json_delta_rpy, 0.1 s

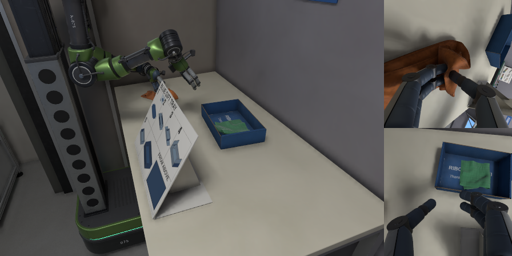R 462 -224 201, 50 0 -87, 16 -98 9, 42, tips 0 -30 145, 12 29 147, -12 29 146. L 382 90 43, 29 -64 -71, 29 -65 70, 1, tips 0 9 144, 12 -9 145, -12 -9 145. Base. Camera 156 -1223 625, 24 81 -53, 95 -30 -4

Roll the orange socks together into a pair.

{"right": {"grip": 0.34}, "left": {"position": {"x": -0.1, "y": 0.0, "z": 0.9}, "rotation": {"roll": -0.3, "pitch": 0.0, "yaw": 0.0}, "grip": 0.00}}
